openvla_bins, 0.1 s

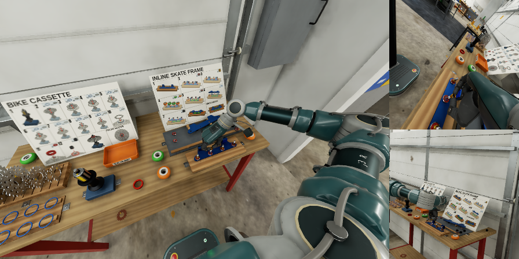R 73 89 603, 0 67 74, -92 28 -25, 1, tips 18 34 106, 19 57 108, 7 44 64, -10 42 57, -22 41 52. Base. Head -23 48. Camera 566, 0 -67 -74

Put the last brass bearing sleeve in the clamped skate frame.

128 129 129 128 128 128 0 128 128 128 128 128 128 128 128 128 128 128 128 128 128 128 128 128 128 128 128
